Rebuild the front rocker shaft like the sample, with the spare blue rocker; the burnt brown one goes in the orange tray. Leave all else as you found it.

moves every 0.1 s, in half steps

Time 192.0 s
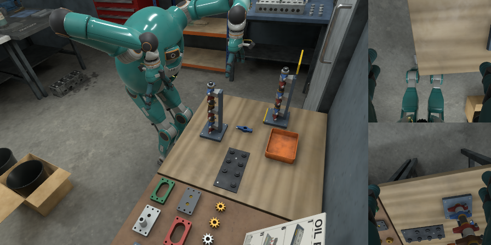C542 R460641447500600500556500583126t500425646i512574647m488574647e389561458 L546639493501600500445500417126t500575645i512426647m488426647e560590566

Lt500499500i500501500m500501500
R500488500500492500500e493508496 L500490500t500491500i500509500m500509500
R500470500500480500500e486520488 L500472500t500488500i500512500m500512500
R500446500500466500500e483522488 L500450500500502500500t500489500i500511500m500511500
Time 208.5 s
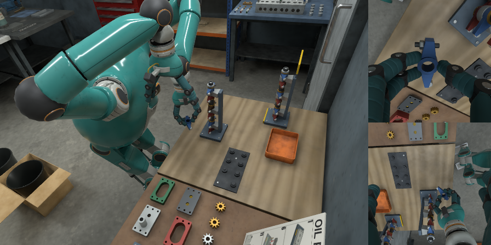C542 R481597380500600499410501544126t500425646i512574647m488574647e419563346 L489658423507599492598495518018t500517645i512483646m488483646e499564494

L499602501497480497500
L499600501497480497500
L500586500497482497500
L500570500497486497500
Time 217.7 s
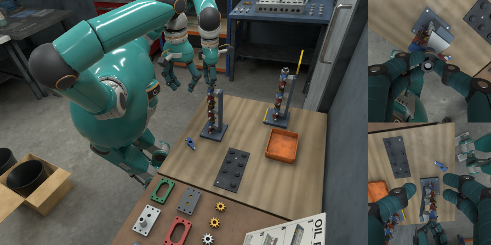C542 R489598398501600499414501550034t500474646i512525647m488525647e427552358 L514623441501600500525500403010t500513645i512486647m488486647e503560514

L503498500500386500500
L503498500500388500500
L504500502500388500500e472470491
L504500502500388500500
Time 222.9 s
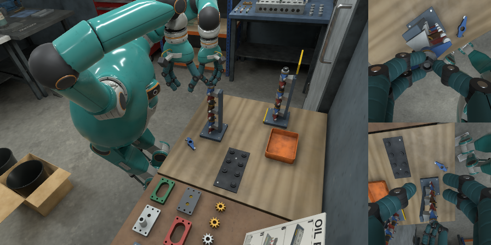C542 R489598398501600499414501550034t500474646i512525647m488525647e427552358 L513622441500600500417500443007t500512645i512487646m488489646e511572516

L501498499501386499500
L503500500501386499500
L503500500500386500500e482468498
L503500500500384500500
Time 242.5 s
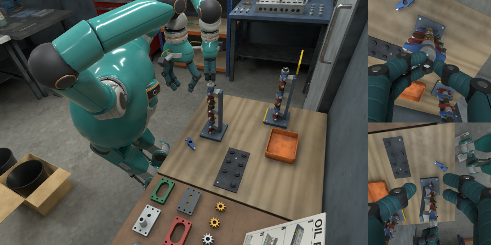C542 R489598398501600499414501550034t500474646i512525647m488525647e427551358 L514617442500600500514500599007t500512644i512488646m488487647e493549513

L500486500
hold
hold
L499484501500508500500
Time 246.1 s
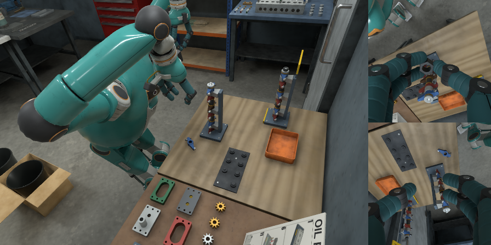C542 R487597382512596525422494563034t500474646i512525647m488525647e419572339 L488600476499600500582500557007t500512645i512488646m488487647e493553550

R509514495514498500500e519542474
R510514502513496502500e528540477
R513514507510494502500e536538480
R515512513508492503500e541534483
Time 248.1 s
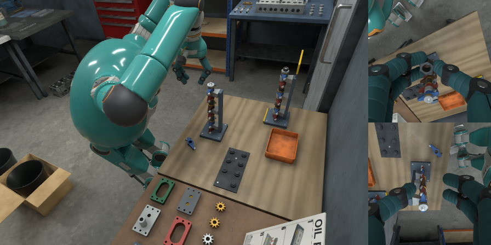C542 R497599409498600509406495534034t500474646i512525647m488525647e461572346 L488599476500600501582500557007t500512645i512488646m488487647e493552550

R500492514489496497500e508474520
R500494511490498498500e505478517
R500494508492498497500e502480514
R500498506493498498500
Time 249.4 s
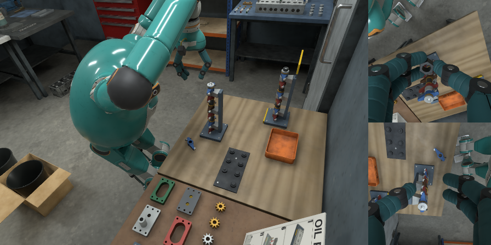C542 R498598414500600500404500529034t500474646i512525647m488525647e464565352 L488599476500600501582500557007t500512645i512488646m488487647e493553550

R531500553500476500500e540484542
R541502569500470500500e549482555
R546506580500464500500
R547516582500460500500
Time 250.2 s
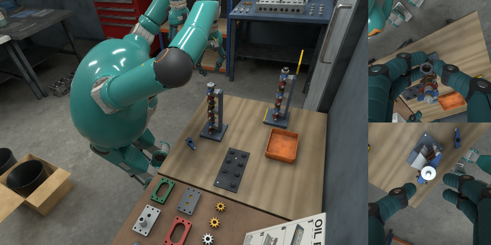C542 R514613440500600499404500472034t500474646i512525647m488525647e486568373 L488600477500600501582500557007t500512645i512488646m488487647e493553550

R504566504501480499500
R500546500e504514493
R500524500
R500508500
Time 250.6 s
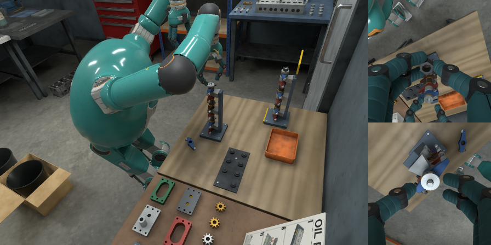C542 R514621441500600500406500466034t500474646i512525647m488525647e488572371 L488599476500600501582500557007t500512645i512488646m488487647e493552550

hold
hold
R500510500
R500522500t500504500i500496500m500496500
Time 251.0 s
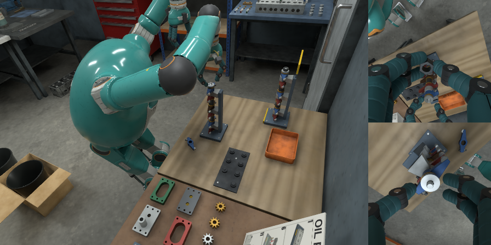C542 R514623441500600500406500466034t500474646i512525647m488525647e488572371 L488600476499600501582500557007t500512645i512488646m488487647e493552550

R501526501t500505500i500495500m500495500
R501520501t500505500i500495500m500495500
R500512500t500505500i500495500m500495500
Rt500503499i500498499m500498499
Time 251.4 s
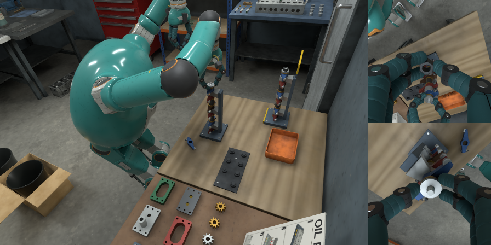C542 R514627441500600500406500466022t500480646i512519647m488519647e489574371 L488600476499600501582500557007t500512645i512488646m488487647e493552550

Rt500506498i500496499m500496499
Rt500509497i500494498m500493498
Rt500509497i500494498m500492498
Ri500494498
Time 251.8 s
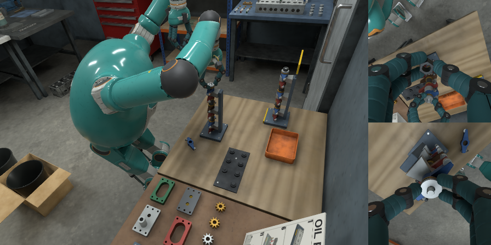C542 R514627441500600500406500466019t500482645i512517646m488519646e489574371 L488600476499600501582500557007t500512645i512488646m488487647e493552550

Rm500492497
Li500505498m500504499
hold
R500494500
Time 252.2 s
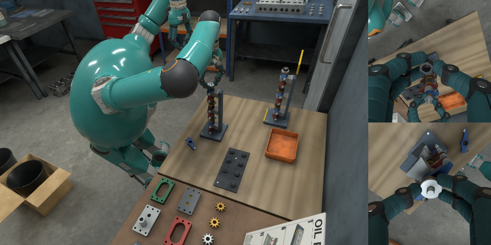C542 R514626441500600500406500466019t500482645i512516646m488518646e489574371 L488600476499600501582500557007t500512645i512488646m488486647e493552550

R500486500
R500480500
R500478500
R500474500
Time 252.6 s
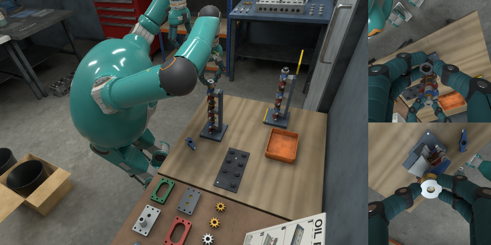C542 R514622441500600500406500466019t500482645i512516646m488518646e489573371 L488600476499600501582500557007t500512645i512488646m488486647e493552550

R500474500
R500484500
hold
hold
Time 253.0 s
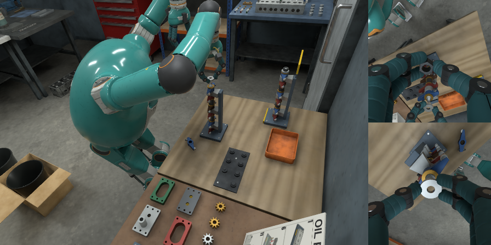C542 R514619441500600500406500466019t500482645i512516646m488518646e488571372 L488600476499600501582500557007t500512645i512488646m488486647e493552550

R503500480500504500500
R507500458500510500500
R512500431500514500500
R517502410500518500500e458508441
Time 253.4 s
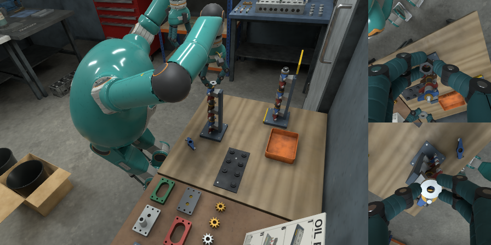C542 R516619430500600500403500474019t500482645i512516646m488518646e485573365 L488600477499600500582500557007t500512645i512488646m488486647e493552550

R517502399500520500500
R516502394500522500500
R517512393500526500500
R518526397500528500500
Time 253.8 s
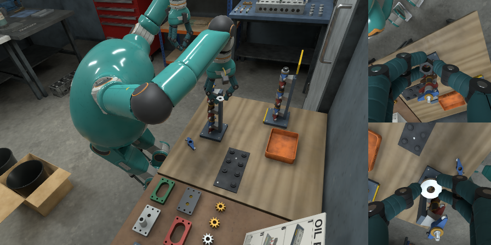C542 R520621406500600501400500493019t500482645i512516646m488518646e473577352 L488599476500600500582500557007t500512645i512488646m488486647e493553550

R518546406499528501500
R515564417500530500500
R512582437500530500500e468526469
R508594454500528500500e479524478
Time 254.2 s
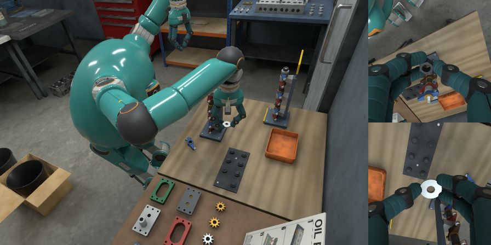C542 R523637390500600501401499515019t500482645i512516646m488518646e465583343 L488600476499600500582500557007t500512645i512488646m488486647e493553550

R506602472499528499500
R503606486499526499500
R500610494500524500500
R501606499501522499500
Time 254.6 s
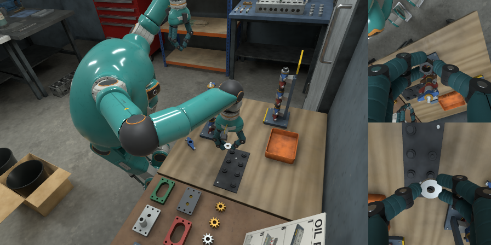C542 R523661387500600501406500534019t500482645i512516646m488518646e465590341 L488600476499600501582500557007t500512645i512488646m488486647e493552550

R500604500500520500500e513530499
R499596501500518500500e517526503
R500574500
R500552500
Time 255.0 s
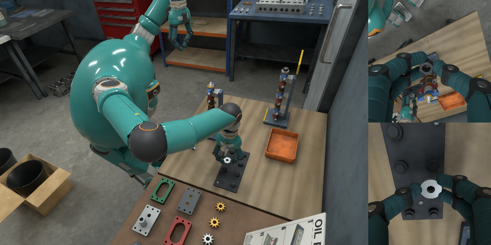C542 R523679387500600501410499543019t500482645i512516646m488518646e469596341 L488599476499600501582500557007t500512645i512488646m488486647e493553550

R500526500
R500508500
hold
hold
R490502490
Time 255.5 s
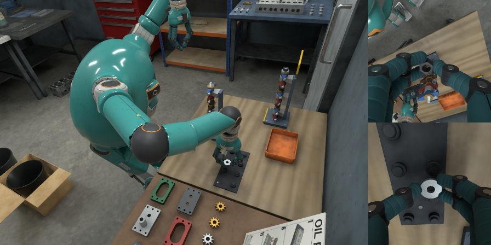C542 R523682387500600501410500543019t500482645i512516646m488518646e469598341 L488599476500600501582500557007t500512645i512488646m488486647e493553550

R484506480
R485510481
R492514488
R496514496
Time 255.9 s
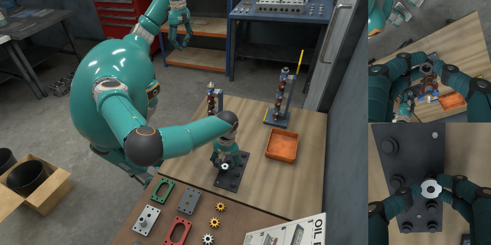C542 R520684384500600501410500543019t500482645i512516646m488518646e466598339 L488599476500600501582500557007t500512645i512488646m488486647e493553550

R499514499
R500514500
R500512500
R500508500
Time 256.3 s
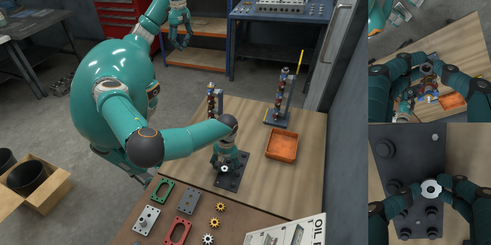C542 R520687383500600501410500543019t500482645i512516646m488518646e467600339 L488600476499600501582500557007t500512645i512488646m488486647e493553550

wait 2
R500500500t500506498i500496499m500495499
Rt500502500i500499500m500498500
R500498500t500499500i500501500m500501500
Rt500498500i500502500m500502500
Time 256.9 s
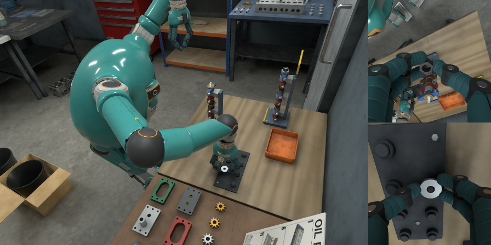C542 R520687383500600501410500543021t500480645i512518646m488519646e467600339 L488600476499600501582500557007t500512645i512488646m488486647e493553550

Rt500497500i500503500m500503500
Rt500496500i500504500m500504500
Rt500495500i500505500m500504500
Ri500505500 Lm500506498
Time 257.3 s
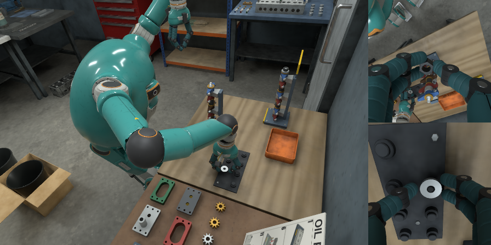C542 R520687383500600501410500543030t500475645i512522646m488524646e467600339 L488599476499600501582500557007t500512645i512488646m488486647e493553550

R500498500
R500480500i500502501m500501500
R500456500t500504500i500497501m500496500
R500430500t500505500m500495500
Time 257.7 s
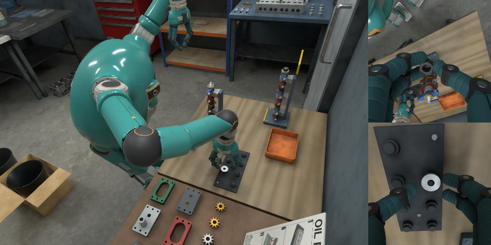C542 R520680383500600501410500543030t500476645i512523647m488523647e465598339 L488600476499600501582500557007t500512645i512488646m488486647e493553550

R500408500503498500500t500501500i500499500m500499500
R499396499t500504499i500496499m500497499e473462495
R497392500503496500500t500501500i500499500m500500501e476462498
R500390503506494500500t500504499i500496499m500497499e482466501
